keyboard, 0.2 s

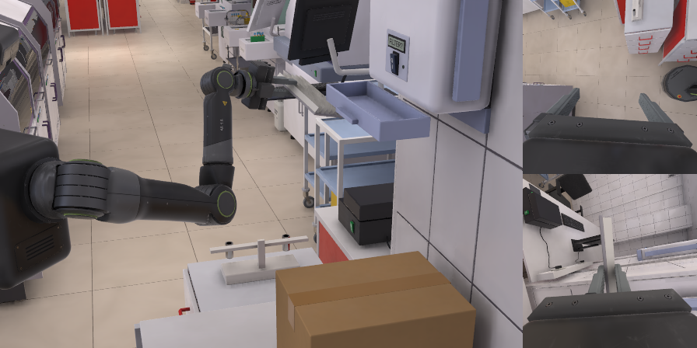R 63 424 1702, 84 19 51, 25 -97 -4, 18. L -856 341 1907, 29 88 37, 18 33 -93, 110. Camera 1042, -1 36 93, 100 2 0

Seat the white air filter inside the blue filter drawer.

R> a5 r44 s9 k1 q3 x18
